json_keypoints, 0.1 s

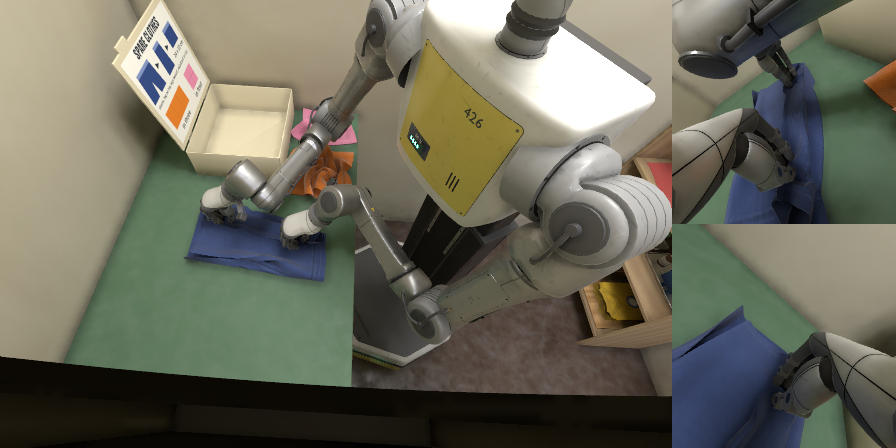R 525 -317 802, -4 -6 -100, 87 -50 0, 12, tips 16 33 135, 25 59 136, 6 65 135, -11 56 131. L 353 -161 803, 0 0 -100, -94 35 0, 7, tips 16 -37 135, 25 -62 136, 7 -59 136, -11 -58 132. Base. Camera 480 268 1654, -25 -43 -87, -89 45 3
{"right": {"points": [529.8, -310.3, 921.7, 511.2, -309.1, 802.0, 539.4, -325.4, 801.9], "thumb": [15.6, 33.1, 134.9], "index": [25.2, 58.9, 135.5], "middle": [6.5, 64.8, 135.2], "ring": [-11.2, 56.2, 131.2]}, "left": {"points": [352.7, -161.3, 922.6, 339.9, -156.0, 802.6, 365.2, -165.3, 802.5], "thumb": [16.3, -37.3, 134.5], "index": [24.7, -61.6, 135.8], "middle": [6.5, -59.4, 135.8], "ring": [-11.1, -58.4, 131.7]}, "base": [0.0, 0.0, 0.000]}

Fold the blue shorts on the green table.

{"right": {"points": [529.9, -310.5, 920.7, 516.8, -312.4, 801.0, 534.1, -322.5, 801.0], "thumb": [16.4, 39.9, 134.1], "index": [25.2, 53.5, 135.1], "middle": [6.5, 59.8, 135.2], "ring": [-11.2, 52.5, 131.5]}, "left": {"points": [353.1, -161.4, 921.9, 343.5, -157.2, 802.0, 362.3, -164.2, 801.9], "thumb": [17.3, -42.3, 134.6], "index": [24.5, -61.8, 136.0], "middle": [6.5, -53.4, 135.9], "ring": [-11.1, -52.4, 131.7]}}
